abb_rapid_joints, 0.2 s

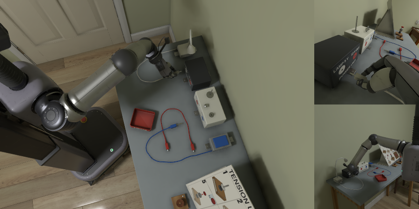R joints 109 10 25 82 92 74 15, 557 -234 48, 49 -29 -82, -51 -86 0, 2, tips 13 28 104, 13 49 106, 5 37 57, -8 35 50. Torso joints 741. Base. Camera 166 -579 1154, 19 25 -95, 71 -70 -4
MoveAbsJ [109.5,10.5,24.6,82.1,92.3,74.4,15.2], vmax, fine, tool0;
g_MoveTo 1.9;
Set_thumb [13.2,28.5,104.4];
Set_index [13.4,49.1,105.6];
Set_middle [5.3,36.8,56.7];
Set_ring [-8.5,34.8,50.1];
Set_torso [740.7];
Set_base [0.0,0.0,0.0];

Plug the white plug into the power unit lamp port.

MoveAbsJ [108.4,10.7,24.5,79.2,92.6,74.3,13.3], vmax, fine, tool0;
g_MoveTo 0.6;
Set_thumb [13.1,34.4,103.1];
Set_index [14.0,42.8,104.0];
Set_middle [5.3,36.8,56.5];
Set_base [-0.1,0.1,0.0];
